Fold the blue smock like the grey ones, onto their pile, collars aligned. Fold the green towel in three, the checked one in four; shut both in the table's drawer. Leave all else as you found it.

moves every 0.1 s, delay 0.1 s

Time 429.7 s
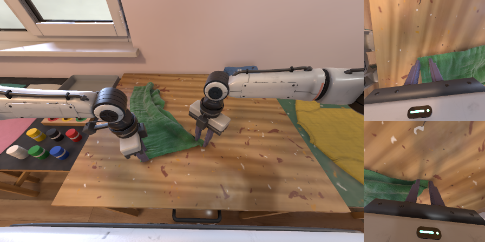C550 R518618320496600496573501432031e590535296 L463618304505600502467500594029e388535286

L500502500
R501503500 L501503500
R501503500500501499497 L501503501500500500504
R500503501 L500502501
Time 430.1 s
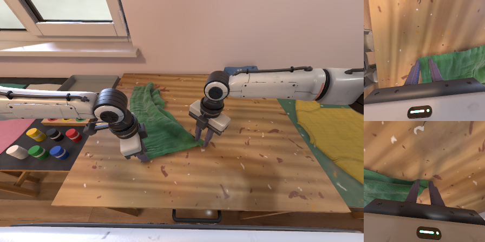C550 R518618319495600496573501432031e590535296 L463618304505600502467500594026e388535286

R499503501500500499491 L499502502499500500496
R499503502
R498503502499500500490 L499502503500500500496
R498503502 L499503503
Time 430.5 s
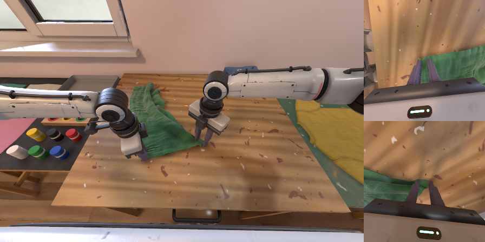C550 R518618320496600497573501432031e589535296 L463618305505600501467501594019e388535286

R499503502 L498503503500500500496
R499504502 L498502503
R499503501500500499490 L498502503500500500496
R499503502 L498503503
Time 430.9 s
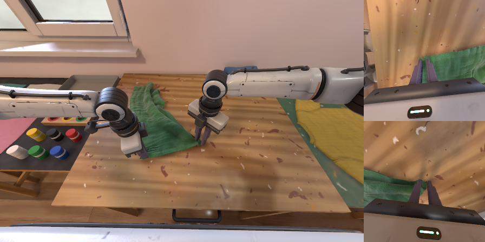C550 R517618321495600496573501432021e589535297 L463618305505600501467500595012e388535286

R499504501500500499496 L498503503500499500497
R498504502 L498503503
L498503503
R499503502 L498503503
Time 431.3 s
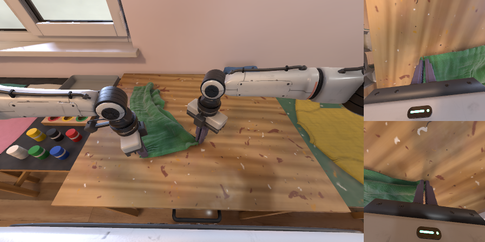C550 R516618321496600496573501432006e588535297 L462618306505600501467500594007e388535286

R498504502 L499503503
hold
L499503502
hold
